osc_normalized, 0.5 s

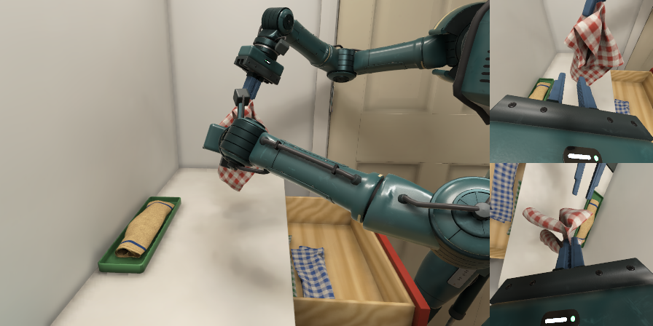R 573 -125 1091, 35 30 -89, 67 58 46, 2. L 593 -8 1014, 27 -91 -30, -93 -16 -34, 24. Base. Camera 481 665 1208, 11 -94 -32, -99 -11 0

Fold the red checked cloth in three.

[0.000, 0.000, 0.000, 0.000, 0.000, 0.000, 1.00, 0.009, -0.080, -0.103, -0.149, -0.407, -0.149, 0.57, 0.000, 0.000, 0.000]
